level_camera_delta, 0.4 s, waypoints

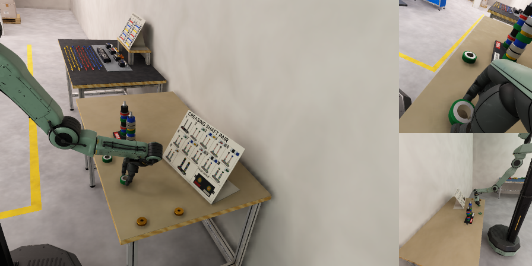R -233 911 1054, -26 96 -14, -45 0 89, 26, tips 20 24 148, 20 86 150, 8 53 83, -13 48 74. Base. Camera 947, 7 51 86, 99 -13 0

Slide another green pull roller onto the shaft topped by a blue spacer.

R491445529500537501485t502524495i503478495m500500494r500501496 B500500500
